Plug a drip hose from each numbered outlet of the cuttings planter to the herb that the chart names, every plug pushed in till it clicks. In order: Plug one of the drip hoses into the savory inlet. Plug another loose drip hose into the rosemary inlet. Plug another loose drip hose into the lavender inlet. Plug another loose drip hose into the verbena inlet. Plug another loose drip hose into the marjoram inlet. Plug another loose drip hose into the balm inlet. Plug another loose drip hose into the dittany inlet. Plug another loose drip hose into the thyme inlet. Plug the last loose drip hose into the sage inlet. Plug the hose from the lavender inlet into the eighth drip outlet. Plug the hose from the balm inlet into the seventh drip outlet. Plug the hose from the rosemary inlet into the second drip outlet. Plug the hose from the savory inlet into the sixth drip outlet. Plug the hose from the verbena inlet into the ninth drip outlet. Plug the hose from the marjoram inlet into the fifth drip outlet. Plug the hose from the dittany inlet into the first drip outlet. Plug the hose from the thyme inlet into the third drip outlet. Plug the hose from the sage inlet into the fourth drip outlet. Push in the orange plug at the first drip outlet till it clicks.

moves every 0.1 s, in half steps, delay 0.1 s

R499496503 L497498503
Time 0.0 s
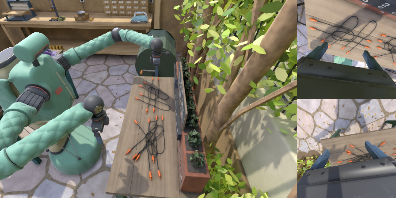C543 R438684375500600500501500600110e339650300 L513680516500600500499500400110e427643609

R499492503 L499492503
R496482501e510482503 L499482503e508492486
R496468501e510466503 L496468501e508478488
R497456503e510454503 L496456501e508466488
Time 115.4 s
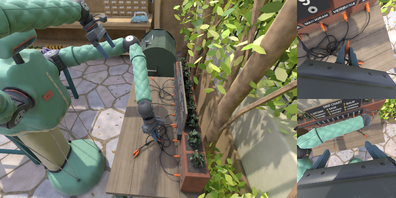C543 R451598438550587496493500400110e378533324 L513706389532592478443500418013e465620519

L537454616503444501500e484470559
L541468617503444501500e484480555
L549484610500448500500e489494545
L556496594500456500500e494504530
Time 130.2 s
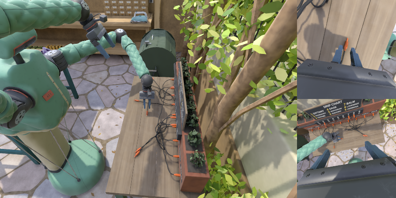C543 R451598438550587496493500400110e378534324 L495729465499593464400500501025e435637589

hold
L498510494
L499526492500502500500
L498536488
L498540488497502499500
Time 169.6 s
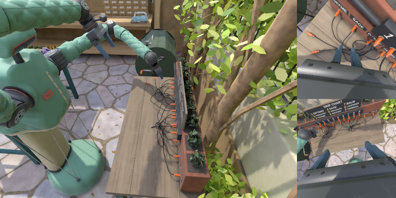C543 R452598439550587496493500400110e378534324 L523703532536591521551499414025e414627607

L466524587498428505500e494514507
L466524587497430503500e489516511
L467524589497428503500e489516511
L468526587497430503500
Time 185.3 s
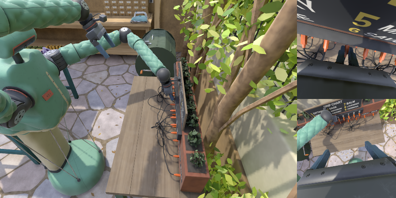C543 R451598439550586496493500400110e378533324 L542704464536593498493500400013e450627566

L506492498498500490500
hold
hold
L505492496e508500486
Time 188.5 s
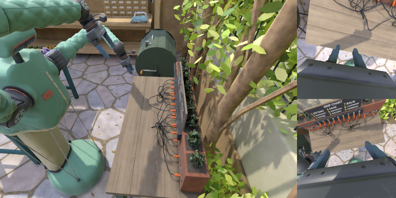C543 R451598439550586496493500400110e378534323 L462683524538592497492500400041e370637630

hold
hold
hold
L519500495500498500484e522484492
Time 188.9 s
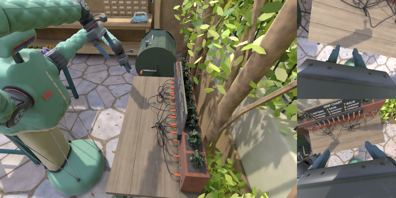C543 R452598438550587496493500400110e378534323 L461683525537593497492500400041e369637630

L547502489
L583508482500500500500
L611514476
L624516473
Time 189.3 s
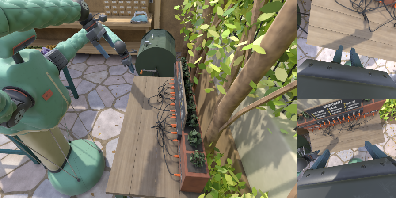C543 R451598439550586496493500400110e378534323 L474685523537593497493500400025e383631625

L632516470e606472448
L628514472e602474443
L628512472e599480440
L630514471e601488433
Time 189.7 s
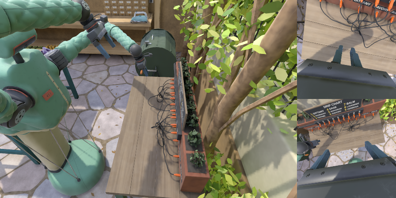C543 R452598439550587496493500400110e378534324 L502689517536593497493500400025e404626614

L630514471e595494433
L630514471e594498427
L621514474e586502427
L595510480e569504438
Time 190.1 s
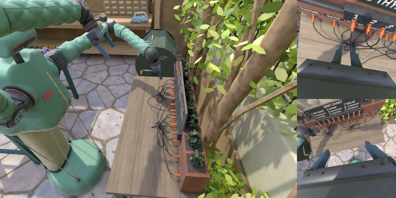C543 R452598438550587496493500400110e378534324 L530693512536593497493500400025e423624600

L565504484
L531498493
hold
hold
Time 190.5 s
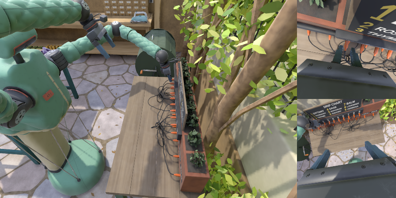C543 R452598438550587496493500400110e377533324 L542695509537593497493500400025e428625594

hold
L505512496
L511528496
L514536497
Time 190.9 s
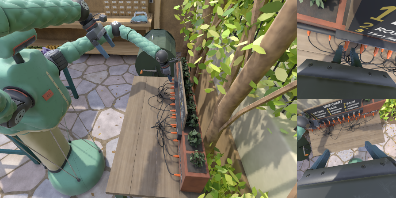C543 R451598438550586496493500400110e378534324 L543697509537593497493500400025e429626593

L512530498
L506516498
hold
hold
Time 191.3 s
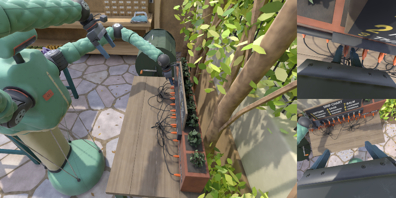C543 R452598439550587496493500400110e377533324 L546703509537593497493500400025e431628592

L497496497500500500475
hold
L497496499
hold
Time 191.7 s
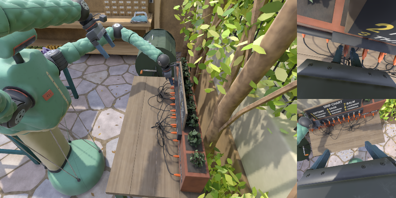C543 R451598438550586496493500400110e378534324 L546703509537593497493500400014e431628592

L497496499
hold
hold
hold
L503494497501500502500
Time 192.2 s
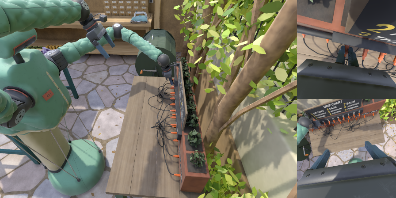C543 R451598439550587496493500400110e378533324 L546703509537593497493500400012e431628592

L507494497500500506500
hold
hold
L506496498500500496500
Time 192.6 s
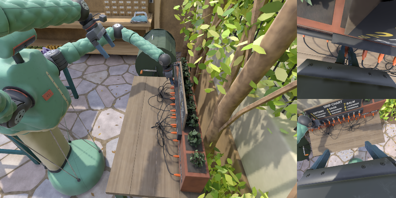C543 R451598438550586496493500400110e378534324 L546703509533594497493499400012e432628591

L506496498502500493500
L506496498500500494500
hold
hold
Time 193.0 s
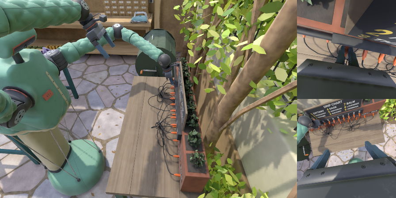C543 R451598439550586496493500400110e378534324 L546703509535594497493500400012e432629591

L501496497
L499496498500500496514
L497496499
hold
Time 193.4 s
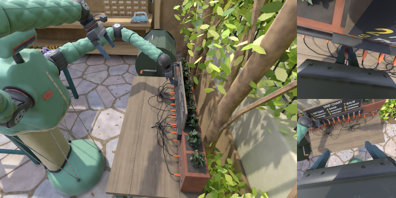C543 R452598438550587496493500400110e378534324 L546703509536593497492500400020e431629592

hold
L495492498e507494491
L489474498
L479458501500500500514
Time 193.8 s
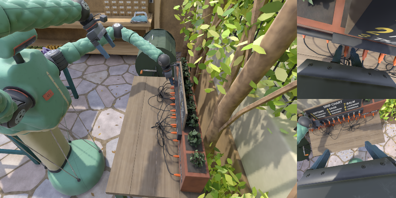C543 R452598439550587496493500400110e377534324 L545701509537593497493500400026e431627592

L452454520
L425458541
L406468556e431500562
L395478562e420502566
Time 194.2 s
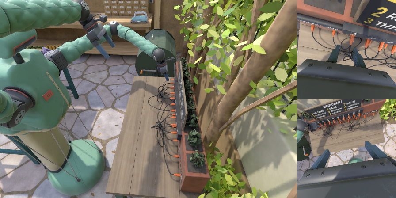C543 R451598439550587496493500400110e378533324 L534694515537593497493500400040e423626600

L392482566
L392482566
L394482565
L394484565e399526557
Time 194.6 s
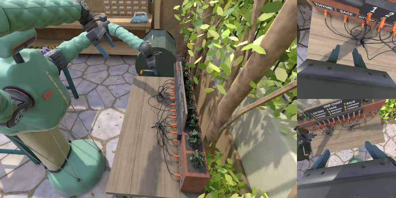C543 R451598439550586496493500400110e378534323 L509690531537593497493500400040e397629619

L391482568500500500500e390528554
L392482566e388534548
L390482566
L394482565
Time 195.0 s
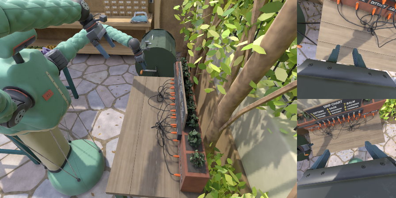C543 R451598439550586496493500400110e378534323 L486686546538593497493500400040e370637630

L396484564
L405484559
L426488547
L450490531
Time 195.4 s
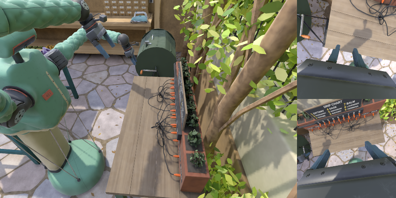C543 R451598439550586496493500400110e378534323 L466683558538593497493500400040e346647635

L473494514
hold
hold
hold
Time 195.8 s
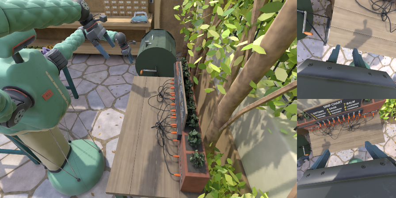C543 R452598438550587496493500400110e378534323 L463683560537593497493500400040e342649635

hold
hold
hold
hold
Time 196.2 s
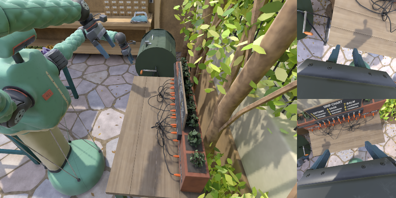C543 R451598439550586496493500400110e378534323 L463683560537593497493500400040e341649635

hold
hold
hold
hold
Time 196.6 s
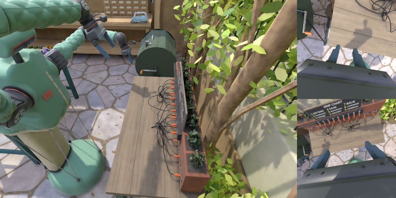C543 R452598439550587496493500400110e378534323 L463683560537593497493500400040e342649635

hold
hold
hold
hold
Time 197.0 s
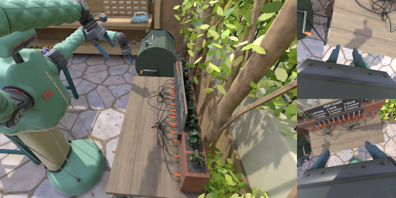C543 R451598439550587496493500400110e378534323 L463683560537593497493500400040e342649635

done
